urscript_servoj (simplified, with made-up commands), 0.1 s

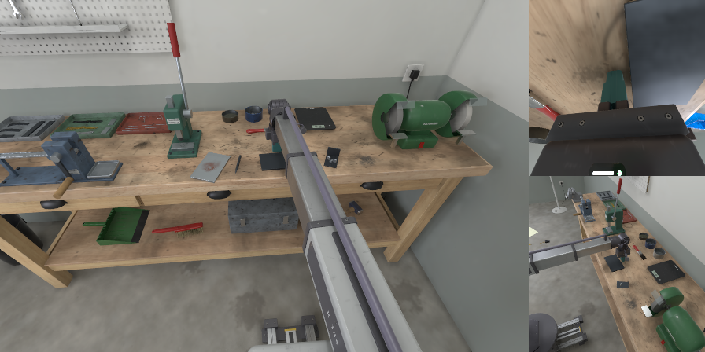R joints -5 203 203 0 -90 90, 854 63 14, 0 0 -100, -100 -7 0, 0. Torso joints 577. Base. Camera 38 165 614, 73 -4 -68, -6 -100 0
servoj([-0.0789, 0.203, 0.203, -0.0030, -1.5672, 1.5775])
rq_move(255)
set_torso([0.577])
set_base([0.000, 0.000, 0.0000])

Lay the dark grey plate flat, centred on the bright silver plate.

servoj([-0.0798, 0.195, 0.195, -0.0031, -1.5672, 1.5784])
